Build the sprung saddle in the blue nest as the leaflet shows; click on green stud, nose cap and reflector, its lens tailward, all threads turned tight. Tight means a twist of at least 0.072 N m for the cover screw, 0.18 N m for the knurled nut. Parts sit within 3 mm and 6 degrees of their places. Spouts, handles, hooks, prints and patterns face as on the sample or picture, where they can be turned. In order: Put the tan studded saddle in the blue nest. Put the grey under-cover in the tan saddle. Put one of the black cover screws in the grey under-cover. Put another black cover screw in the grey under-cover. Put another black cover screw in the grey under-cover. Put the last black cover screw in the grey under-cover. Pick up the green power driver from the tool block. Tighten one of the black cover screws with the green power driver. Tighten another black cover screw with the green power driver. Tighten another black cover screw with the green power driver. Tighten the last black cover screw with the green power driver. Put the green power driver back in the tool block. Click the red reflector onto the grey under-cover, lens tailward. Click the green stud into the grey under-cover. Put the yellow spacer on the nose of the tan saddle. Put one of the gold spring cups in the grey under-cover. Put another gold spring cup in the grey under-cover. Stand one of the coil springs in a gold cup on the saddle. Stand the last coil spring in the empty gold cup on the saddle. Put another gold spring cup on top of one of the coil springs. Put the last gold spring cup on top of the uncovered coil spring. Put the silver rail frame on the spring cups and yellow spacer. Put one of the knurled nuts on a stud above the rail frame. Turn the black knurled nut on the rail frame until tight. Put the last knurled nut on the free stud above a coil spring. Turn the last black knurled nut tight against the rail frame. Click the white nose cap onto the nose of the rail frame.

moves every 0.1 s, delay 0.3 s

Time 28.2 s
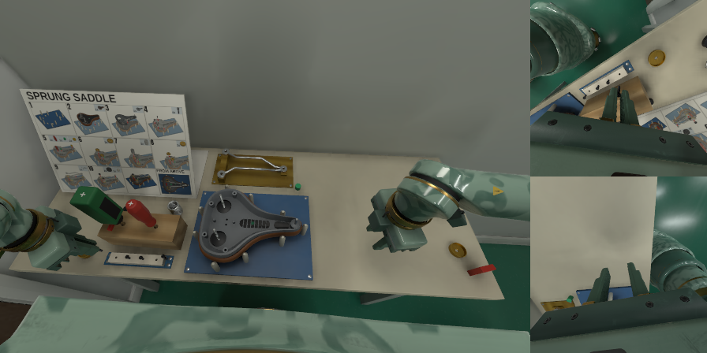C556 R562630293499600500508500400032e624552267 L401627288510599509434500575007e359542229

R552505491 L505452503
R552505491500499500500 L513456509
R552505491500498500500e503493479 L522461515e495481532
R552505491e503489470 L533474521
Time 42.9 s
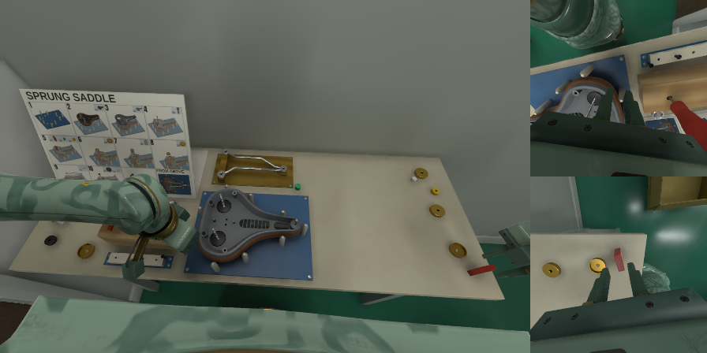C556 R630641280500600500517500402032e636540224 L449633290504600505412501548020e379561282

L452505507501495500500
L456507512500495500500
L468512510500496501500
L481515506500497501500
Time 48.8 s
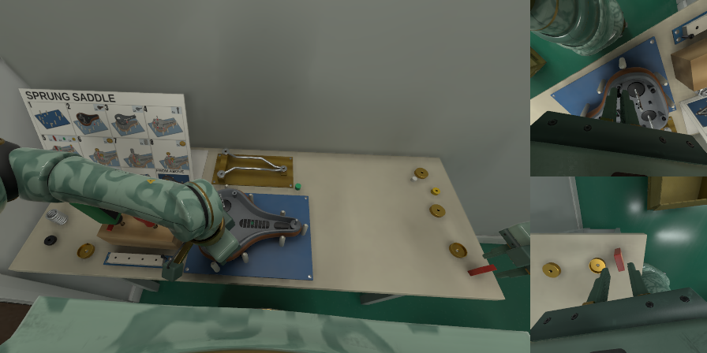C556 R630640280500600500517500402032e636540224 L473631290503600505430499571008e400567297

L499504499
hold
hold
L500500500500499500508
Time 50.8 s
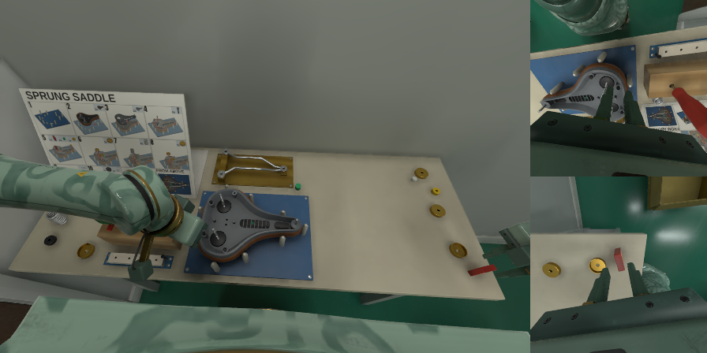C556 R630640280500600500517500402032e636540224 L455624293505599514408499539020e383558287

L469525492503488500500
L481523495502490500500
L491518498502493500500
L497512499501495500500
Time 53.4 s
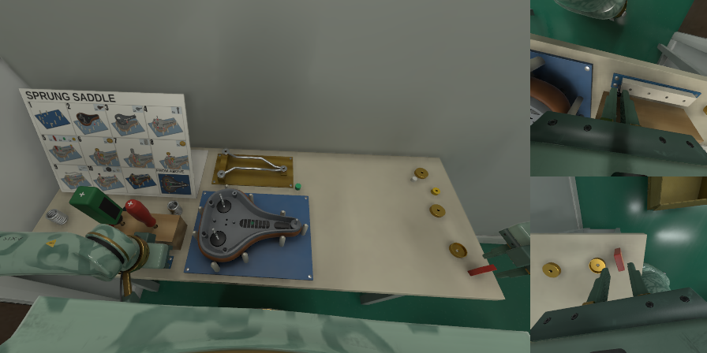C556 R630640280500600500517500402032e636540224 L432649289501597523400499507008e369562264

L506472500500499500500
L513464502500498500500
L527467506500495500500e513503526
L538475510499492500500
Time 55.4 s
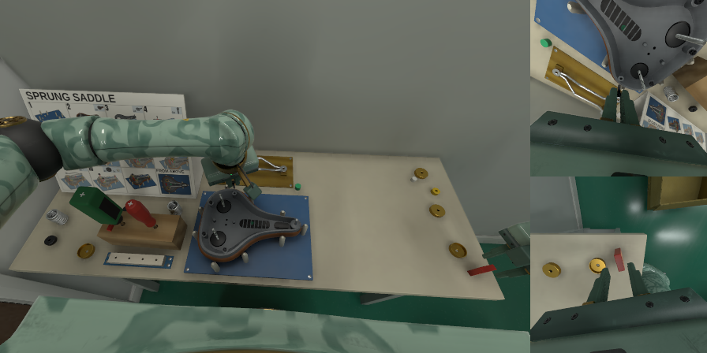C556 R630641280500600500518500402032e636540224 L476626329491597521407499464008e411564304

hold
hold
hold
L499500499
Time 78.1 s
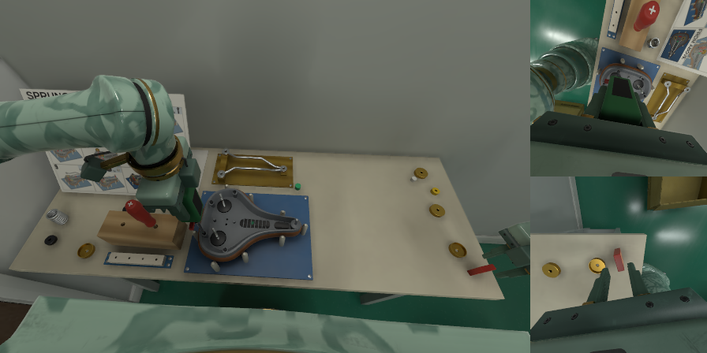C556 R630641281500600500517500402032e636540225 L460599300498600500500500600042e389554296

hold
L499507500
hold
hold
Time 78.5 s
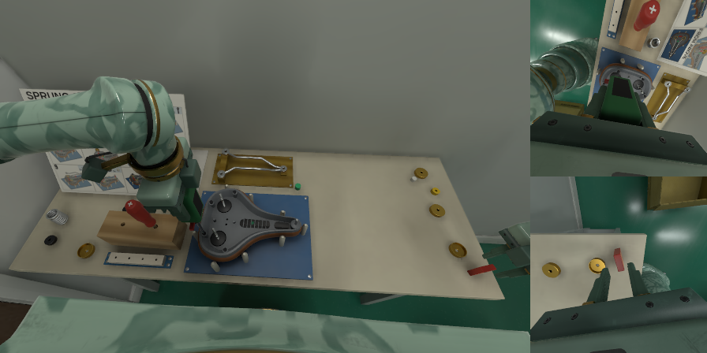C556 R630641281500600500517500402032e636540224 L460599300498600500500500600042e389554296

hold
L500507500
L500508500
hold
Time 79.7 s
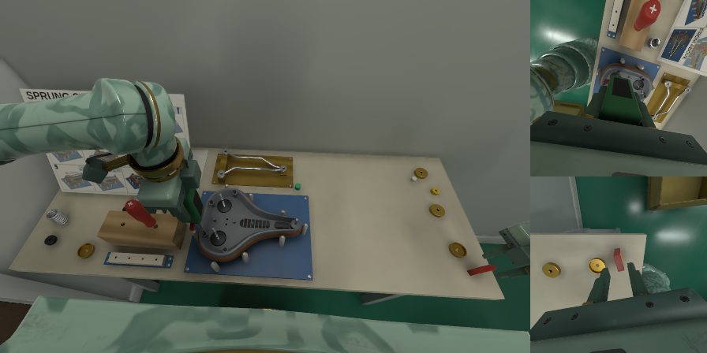C556 R630641281500600500517500402032e636540225 L460600300498600500500500600042e389555295

hold
hold
hold
hold
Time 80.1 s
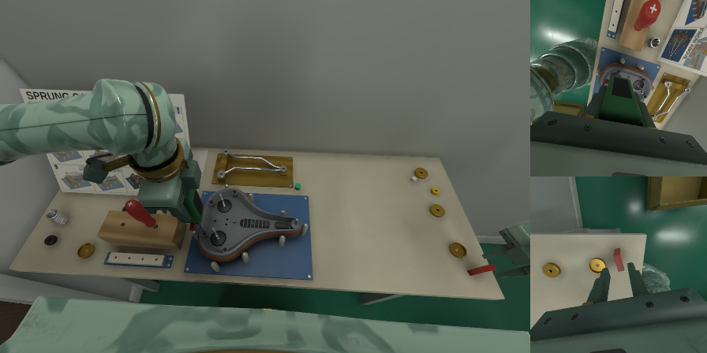C556 R630641281500600500517500402032e636540224 L460600300498600500500500600042e389555295

hold
hold
hold
hold
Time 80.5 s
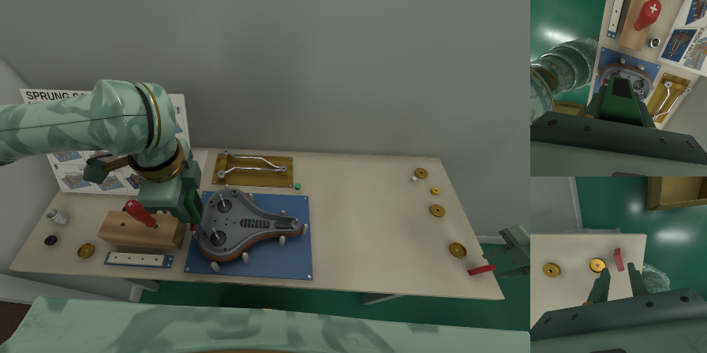C556 R630641281500600500517500402032e636540224 L460600300498600500500500600042e389555295

hold
L499502500
L499499500500501500500
L499498500500499500500
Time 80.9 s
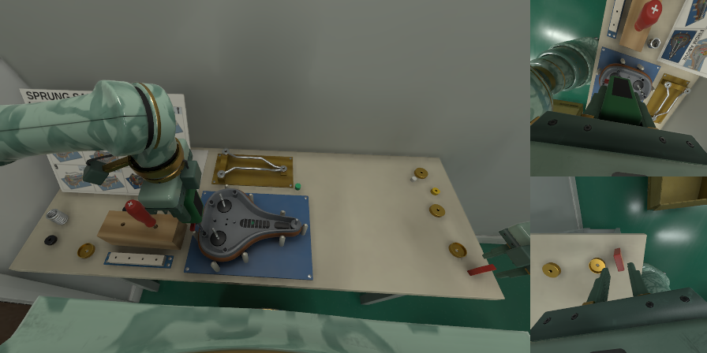C556 R630641281500600500517500402032e636540224 L460600300498600500499499600042e389555295

L500498499500496500500
L500497499501496500500
L500496500500497500500
L500494500500498500500
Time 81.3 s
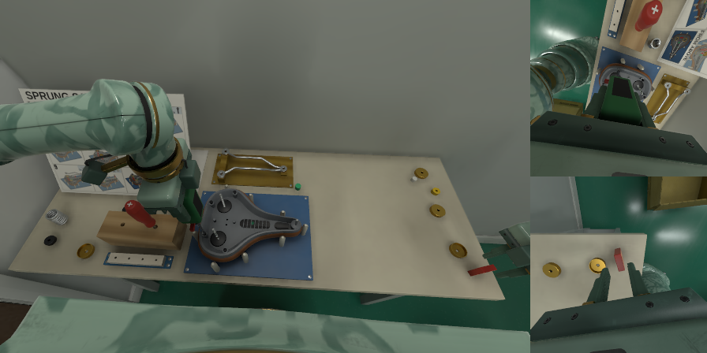C556 R630640280500600500517500402032e636540224 L460600300499600500497500600042e389555295

L500493501
L500492506
L501491514
L503493527500499500500
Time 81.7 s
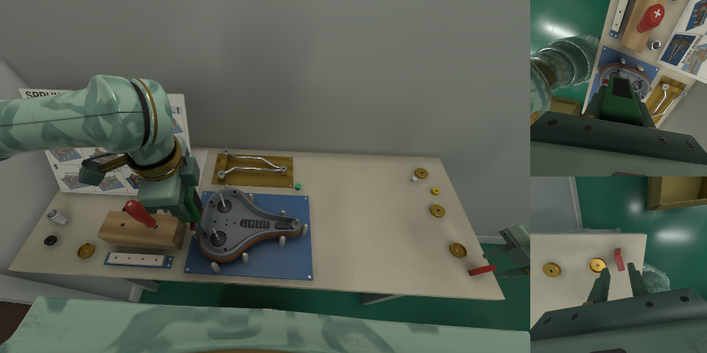C556 R630640280500600500517500402032e636540224 L460598300499600501493499600042e389553295

L504496538e509503506
L503498536
L502498528
L501498519
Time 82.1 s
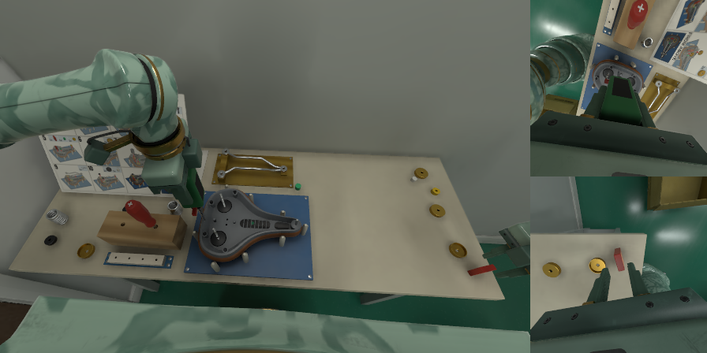C556 R630641280500600500517500402032e636540224 L460595309498600500492500600042e390551297

L501498512
L501499506
L500499503
L500499501
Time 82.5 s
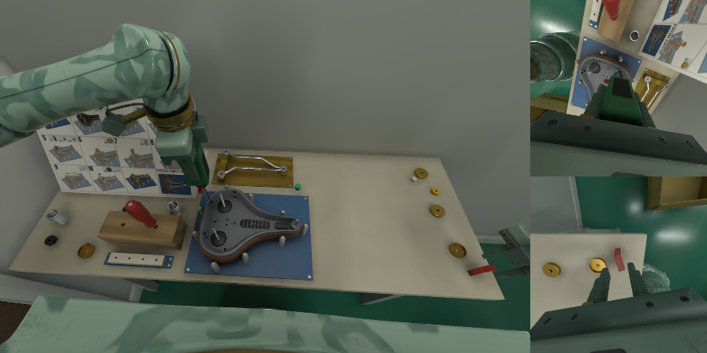C556 R630641281500600500518500402032e636540224 L461595320498600500492500600042e394552299

hold
hold
hold
hold
hold
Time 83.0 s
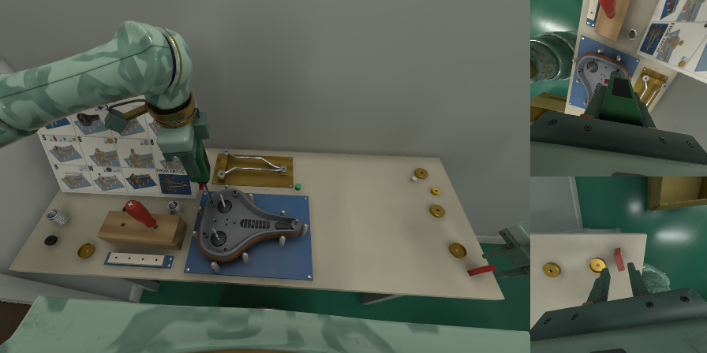C556 R630641280500600500517500402032e636540224 L461595321498600501492499600042e394552299

hold
L499503499
L499506498
L499506499
L500505499
L500504499
L500503500
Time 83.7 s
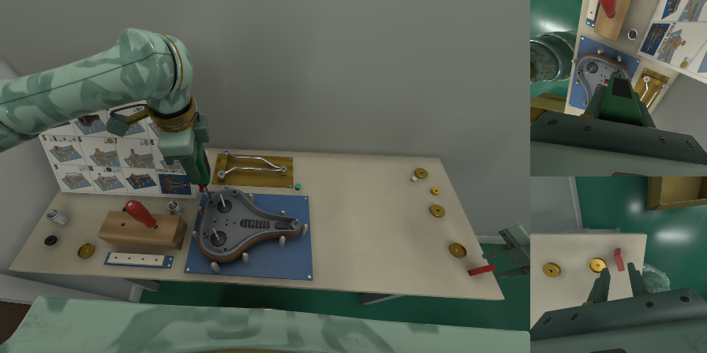C556 R630641280500600500517500402032e636540224 L461597321498600501492499600042e394554299

L500504500
L500506500
hold
L499507500
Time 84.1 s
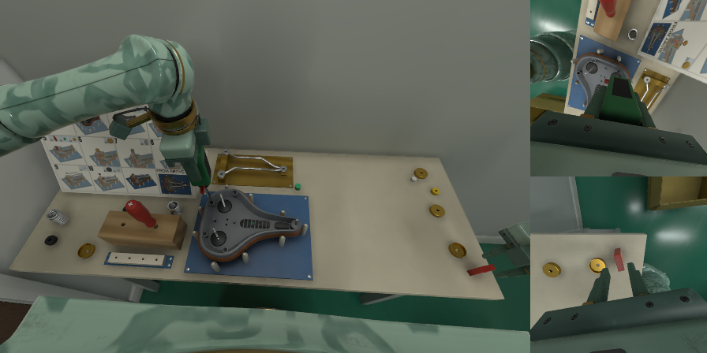C556 R630641281500600500517500402032e636540225 L461599321498600501492499600042e394555299

L499508500
hold
hold
hold
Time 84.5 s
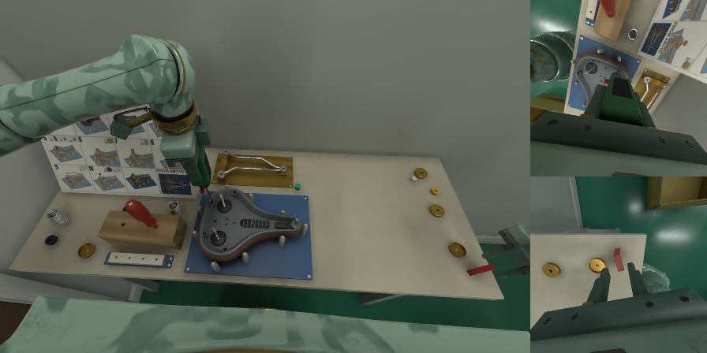C556 R630641281500600500517500402032e636540225 L461599321498600501492499600042e394555299

L499508500
hold
L500508500
L500509500
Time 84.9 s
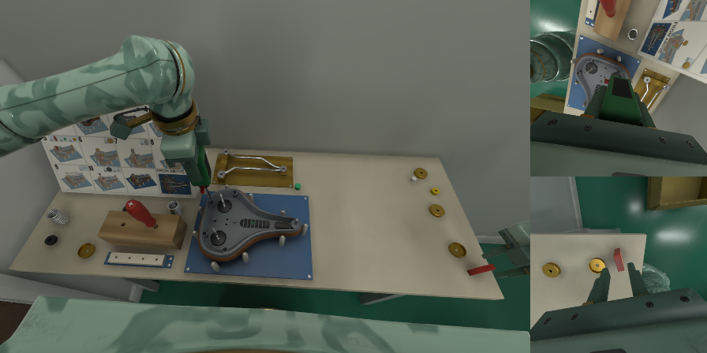C556 R630641281500600500518500402032e636540225 L461599321498600501492499600042e394555299

hold
hold
hold
L499509500
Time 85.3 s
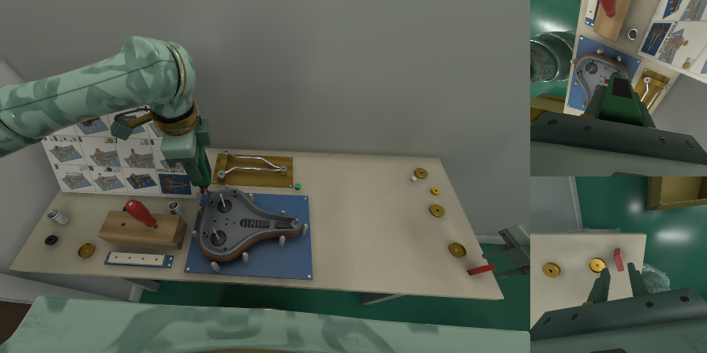C556 R630641281500600500517500402032e636540225 L461599321498600501492499600042e394555299

hold
hold
L499509500
hold
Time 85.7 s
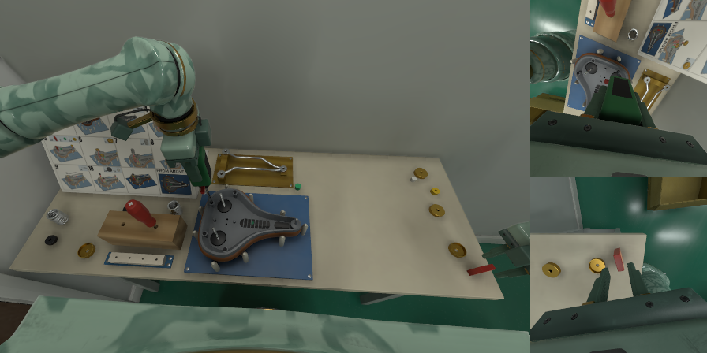C556 R630641281500600500517500402032e636540225 L461599321498600501492499600042e394555299

hold
hold
hold
hold
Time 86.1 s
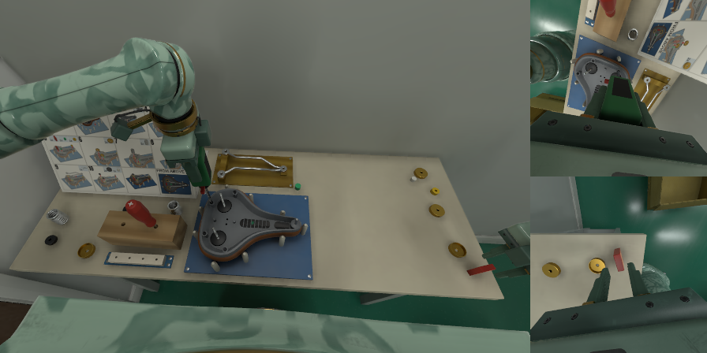C556 R630641281500600500517500402032e636540225 L461600321498600501492499600042e394555299

hold
hold
hold
L500507500
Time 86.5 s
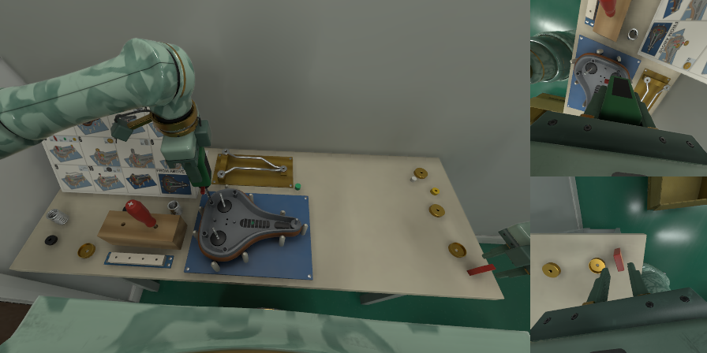C556 R630641281500600500517500402032e636540225 L461600321498600501492499600042e394556299

hold
hold
L500507500500502500500
hold
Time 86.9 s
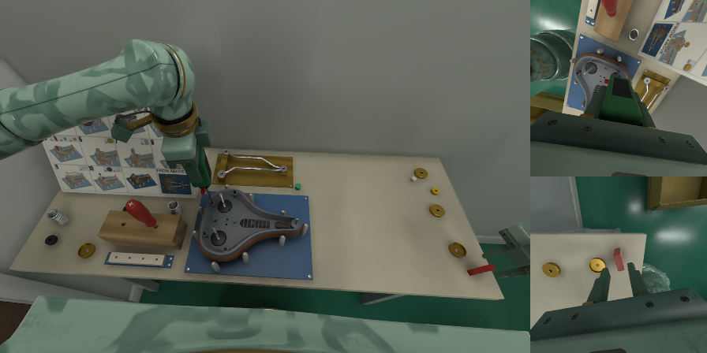C556 R630641281500600500517500402032e636540225 L461600321499600501490499600042e394556299

hold
L500503500
L499500499500501500500
L499499499500499500500
L499498499500497500500
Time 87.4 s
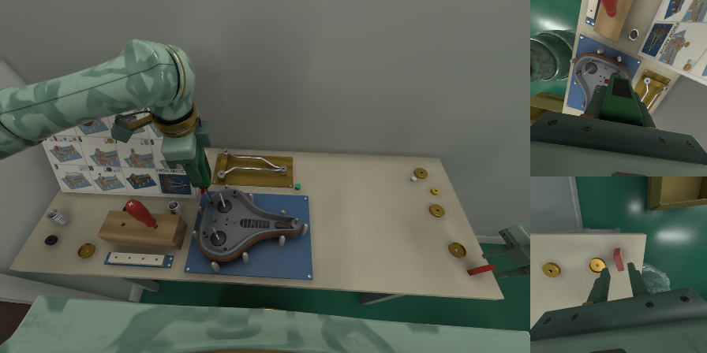C556 R630641281500600500517500402032e636540225 L461600321498600501490499600042e394556299

L499497500500496500500
L500496500500496500500
L500494500
L501493500
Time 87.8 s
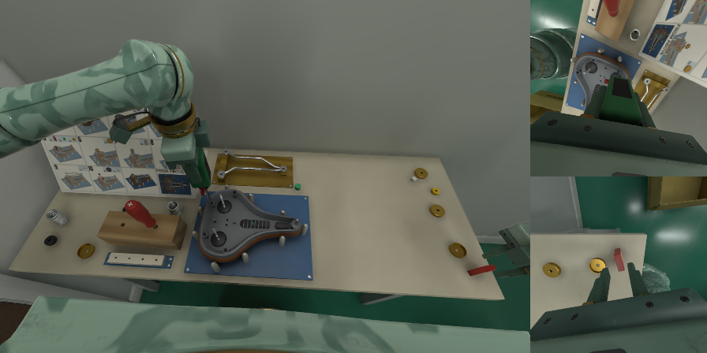C556 R630641280500600500517500402032e636540224 L461600320499600500488499599042e394555298

L506495502
L513496506e513502508
L521496511500499500500
L527496514
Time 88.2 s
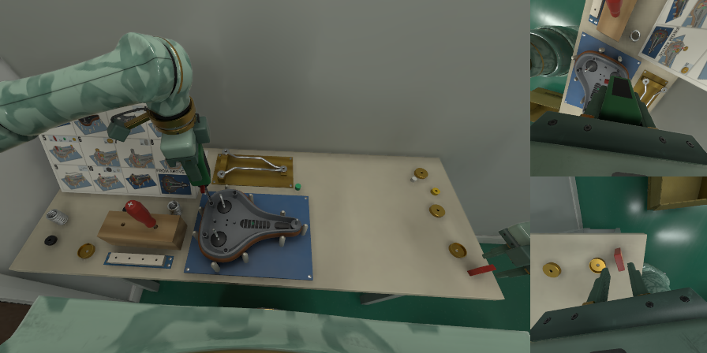C556 R630641281500600500517500402032e636540224 L461598321499600500485499599042e394554299

L524496512
L518497508
L512497505
L508497503
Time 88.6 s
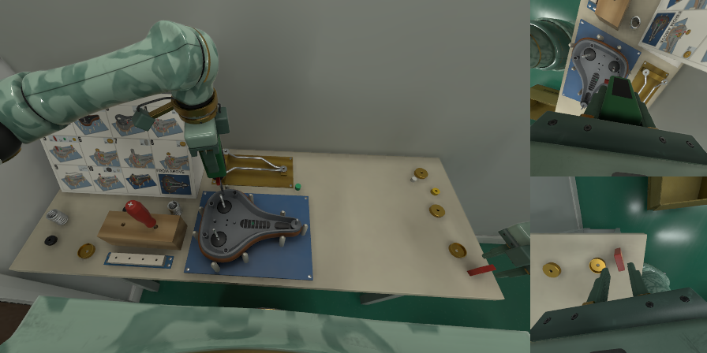C556 R630641280500600500517500402032e636540224 L471597326498600500484500599042e402554304

L504498502
L503499501
hold
hold
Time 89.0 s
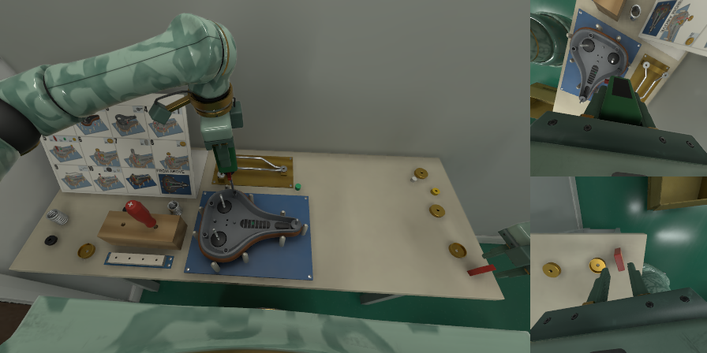C556 R630641281500600500517500402032e636540224 L476596328499600500484499599042e408553307

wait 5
L499502500
L499505500
L499505500
L500504499
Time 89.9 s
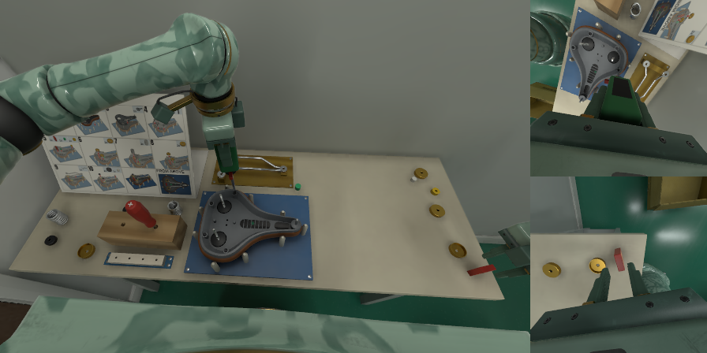C556 R630641281500600500517500402032e636540224 L476596328499600500484499599042e409553307

L500503499
L500503500
L499504500
L499506500
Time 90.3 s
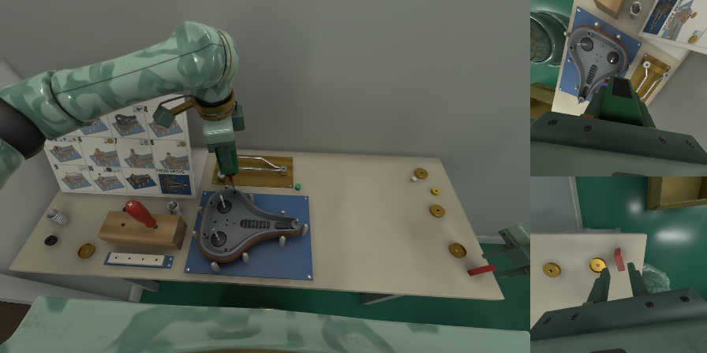C556 R630641281500600500517500402032e636540224 L476599328499600500484500599042e409555306

hold
L500507500
hold
L499507500
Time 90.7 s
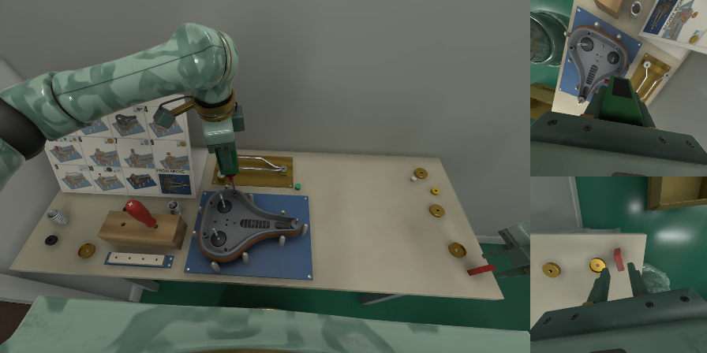C556 R630641281500600500517500402032e636540225 L476599329499600500484499599042e409555307

hold
L499507499
L499508499500499500500
hold
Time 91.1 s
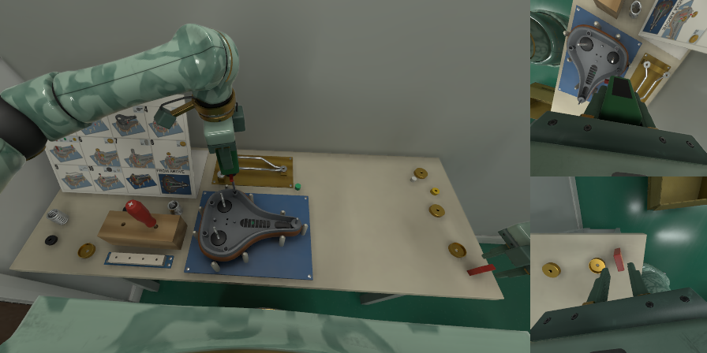C556 R630641281500600500518500402032e636540225 L476599329499600501484499599042e409555307

hold
L500507500
hold
hold
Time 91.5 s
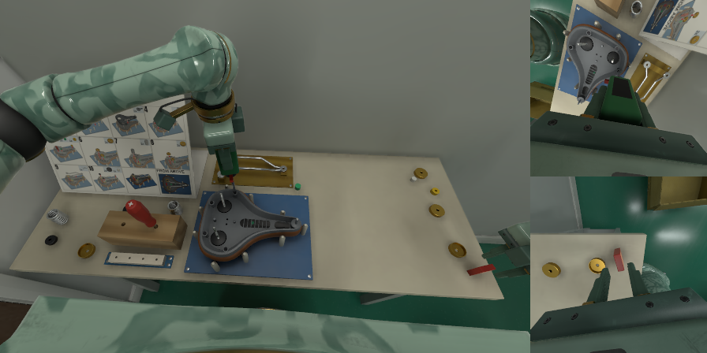C556 R630641281500600500517500402032e636540225 L476600329499600501483499599042e408556306

L499508500
hold
hold
hold
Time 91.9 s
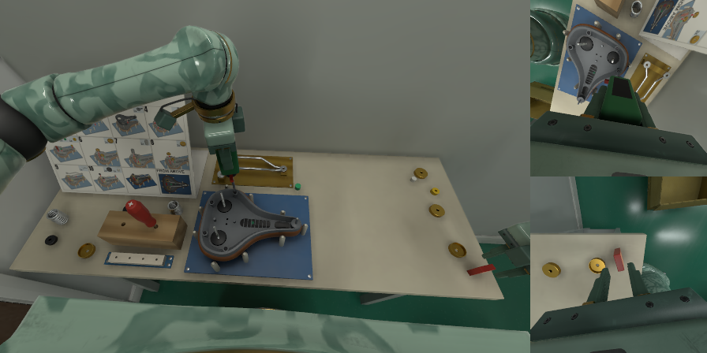C556 R630641281500600500517500402032e636540225 L476600329499600501483499599042e409556306

L499508499
hold
hold
hold
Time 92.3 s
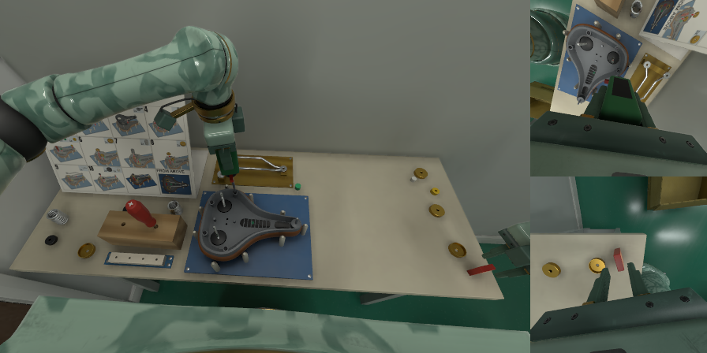C556 R630641281500600500517500402032e636540225 L476600329499600501483499599042e408556306

hold
hold
L500507500
hold
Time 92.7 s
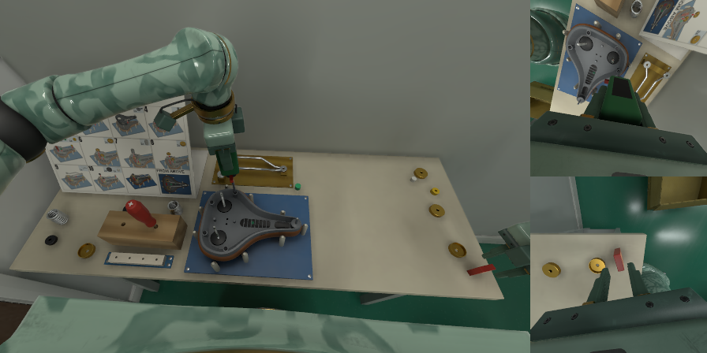C556 R630641281500600500517500402032e636540225 L476600329499600501483499599042e408556306

hold
hold
hold
hold
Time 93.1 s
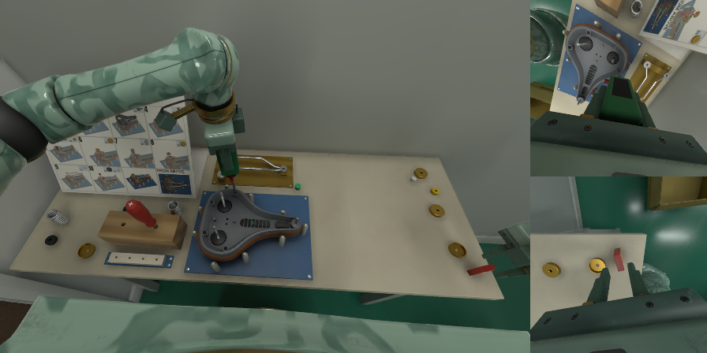C556 R630641281500600500517500402032e636540225 L476600329499600501483499599042e409556306

L499506499500501500500
hold
L500506499
hold
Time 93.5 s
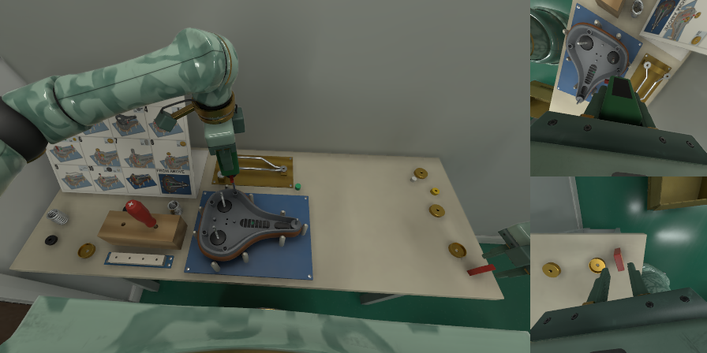C556 R630641281500600500517500402032e636540225 L476600329499600500481499598042e408556306

hold
L500503499
L500500499
L500499499500500500500
L500499499500497500500
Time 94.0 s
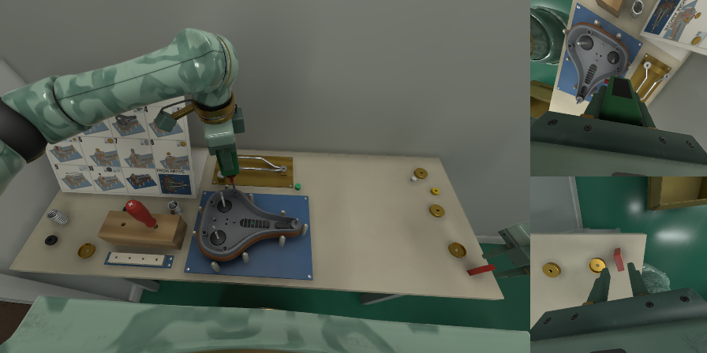C556 R630641281500600500517500402032e636540225 L476600329499600501482499598042e408556306

L500498499500496500500e501502500
L501497500500497500500e501502500
L500495500500498500500e500498501
L500492500e499494501
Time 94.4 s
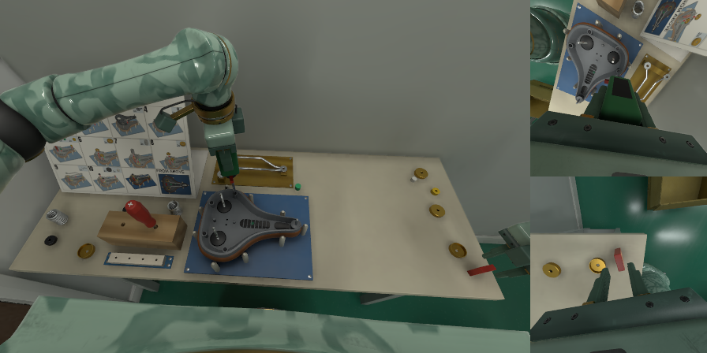C556 R630641281500600500517500402032e636540224 L476600328499600500480499598042e408555306

L500486499
L497481498500502500500
L483479494500504500500
L467481489500505500500
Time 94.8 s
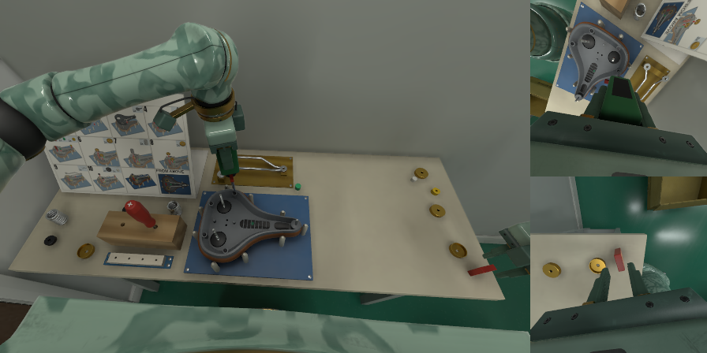C556 R630641280500600500517500402032e636540224 L476598328499600500477499597042e409555306

L454488485500506500500
L449495483500506500500
L447499482500506500500e454504465
L447500482499506500500
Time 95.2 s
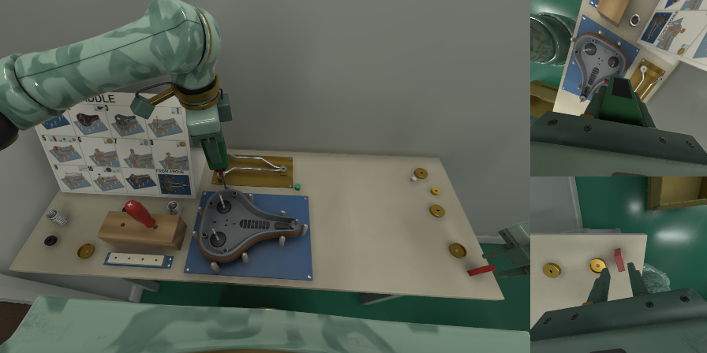C556 R630641280500600500517500402032e636540224 L469591326499600501481499598042e401549304

L447500482499506501500
L447500482500506501500
L447500482500506500500
L447500483500506500500
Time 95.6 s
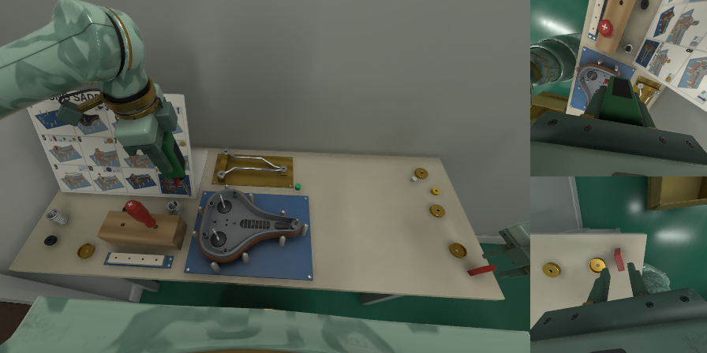C556 R630641280500600500517500402032e636540224 L447589319500600501490499600042e382549290

L447500483500506501500
L450502484500506501500
L461507488500505500500
L475513492500504500500
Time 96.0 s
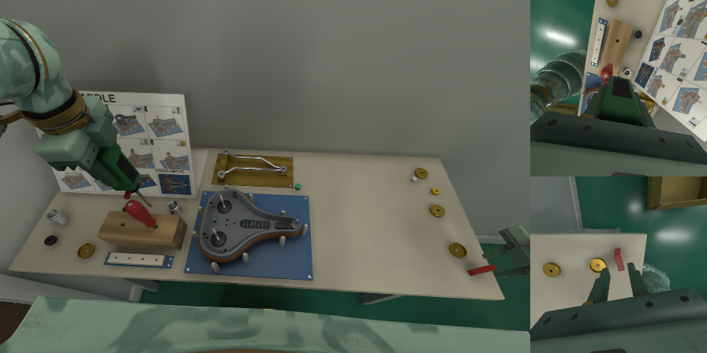C556 R630641280500600500517500402032e636540224 L424590311500600501499499600042e367545269

L488514496500503501500
L495511498500502501500
L499507499
L500503499
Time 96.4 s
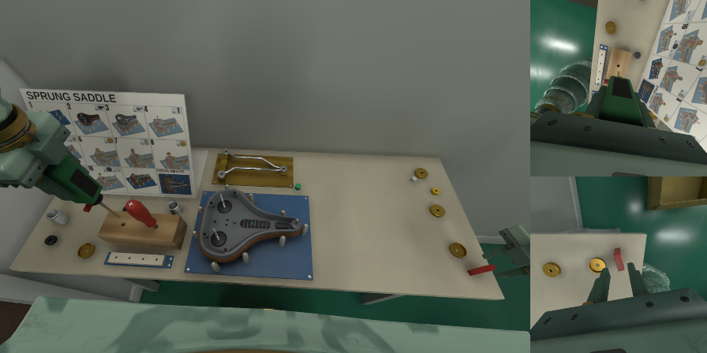C556 R630641281500600500517500402032e636540224 L407593306500600500507500600042e360538251

L501501500
hold
hold
hold
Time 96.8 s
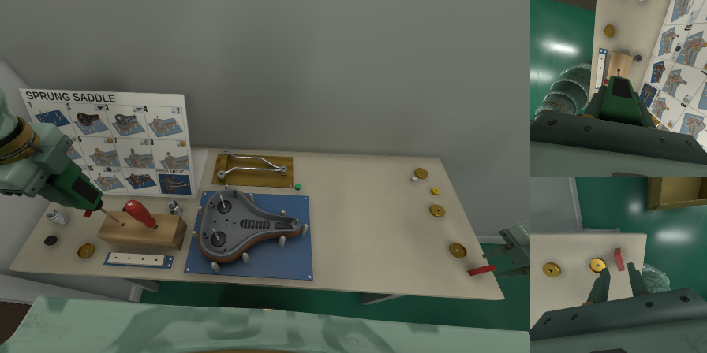C556 R630641280500600500517500402032e636540224 L406597305499600500509500600042e360538250

hold
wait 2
L499503500
L499508499
L500511499
